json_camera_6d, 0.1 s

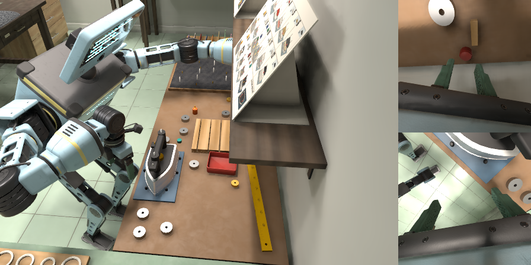R -264 119 1026, 0 76 65, 75 43 -50, 97. L 298 -181 1454, 24 81 54, 42 -59 69, 40. Base. Camera 862, -1 -76 -65
{"right": {"position": [-0.264, 0.119, 1.026], "rotation": [0.656, -0.491, 0.573, 0.755, 0.426, -0.499], "gripper": 0.097}, "left": {"position": [0.298, -0.181, 1.454], "rotation": [-0.873, -0.061, 0.483, 0.423, -0.586, 0.691], "gripper": 0.040}, "base": [0.000, 0.000, 0.000]}

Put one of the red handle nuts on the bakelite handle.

{"right": {"position": [-0.263, 0.120, 1.026], "rotation": [0.656, -0.491, 0.573, 0.755, 0.427, -0.498], "gripper": 0.097}, "left": {"position": [0.299, -0.178, 1.455], "rotation": [-0.873, -0.061, 0.483, 0.423, -0.587, 0.690], "gripper": 0.040}, "base": [0.000, 0.000, 0.000]}
